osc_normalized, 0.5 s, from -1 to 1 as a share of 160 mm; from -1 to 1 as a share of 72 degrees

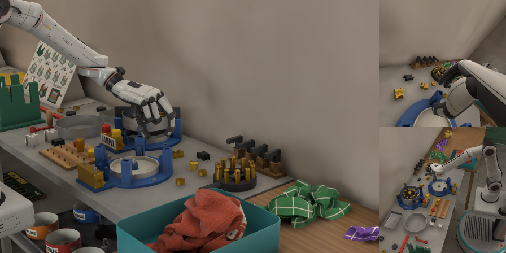R 634 -93 931, 17 -25 -95, 36 -88 30, 60, tips 22 21 177, 34 102 178, 9 104 178, -14 57 94, -31 55 85. Base. Camera -455 -1437 1513, 64 70 -31, 74 -68 -1

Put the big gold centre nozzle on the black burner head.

[-0.287, 0.682, -0.039, 0.057, 0.052, 0.169, 0.40, 0.000, 0.057, -0.003, 0.000, -0.033, -0.003, 0.000, -0.024, -0.003, 0.000, 0.000, -0.012, 0.003, 0.003, -0.009, 0.000, 0.000, 0.000]
